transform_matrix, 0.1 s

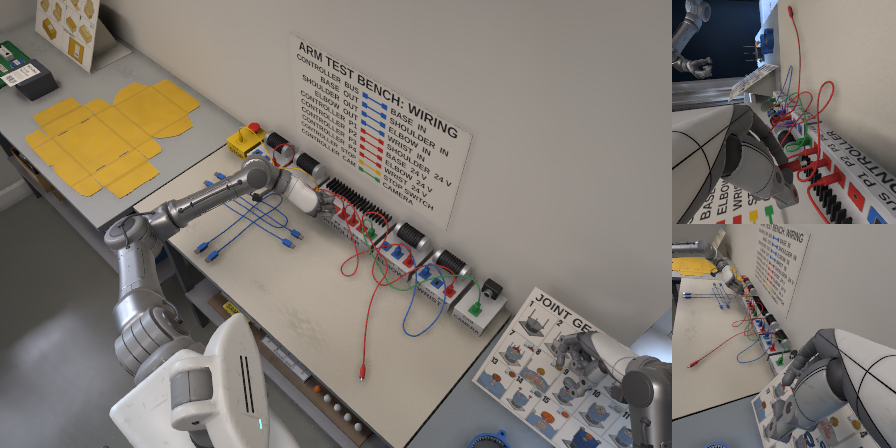R 562 -330 1124, -25 23 -94, 67 74 0, 10, tips 17 32 122, 18 69 123, 7 47 80, -11 43 71. L 679 361 938, 79 -20 -57, 24 97 0, 0, tips 18 -40 122, 19 -61 123, 7 -49 68, -12 -46 60. Base. Camera 5 -279 2058, 45 41 -79, 68 -73 0
right matrix: -0.693 0.674 -0.254 0.562 0.634 0.739 0.230 -0.330 0.343 -0.002 -0.939 1.124; gripper: 0.010; thumb: 0.017 0.032 0.122; index: 0.018 0.069 0.123; middle: 0.007 0.047 0.080; ring: -0.011 0.043 0.071
left matrix: -0.559 0.239 0.794 0.679 0.134 0.971 -0.198 0.361 -0.819 -0.004 -0.574 0.938; gripper: 0.000; thumb: 0.018 -0.040 0.122; index: 0.019 -0.061 0.123; middle: 0.007 -0.049 0.068; ring: -0.012 -0.046 0.060
base: 0.000 0.000 0.000

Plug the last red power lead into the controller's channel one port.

right matrix: -0.693 0.674 -0.255 0.562 0.634 0.739 0.229 -0.330 0.342 -0.003 -0.940 1.124
left matrix: -0.481 0.210 0.851 0.705 0.105 0.978 -0.182 0.382 -0.870 0.002 -0.492 0.916; thumb: 0.022 -0.070 0.105; index: 0.026 -0.034 0.103
